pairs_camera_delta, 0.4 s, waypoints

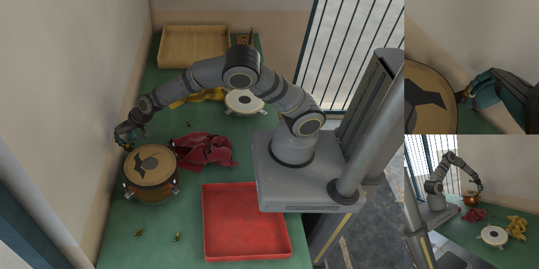R -259 34 1049, 1 68 73, -99 -7 8, 17, tips 13 25 105, 18 55 105, 3 53 105. Base. Camera 945, 0 -69 -73

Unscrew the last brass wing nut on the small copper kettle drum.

position x=-3 y=-2 z=-4 rotation rx=+7.8 ry=-32.3 rz=-30.3 grip=-2 thumb thumb_x=-1 thumb_y=+1 thumb_z=-1 index index_x=+0 index_y=-3 index_z=+0 middle middle_x=+0 middle_y=+0 middle_z=+0 | base forward=+0 left=+0 turn_left=+0.0
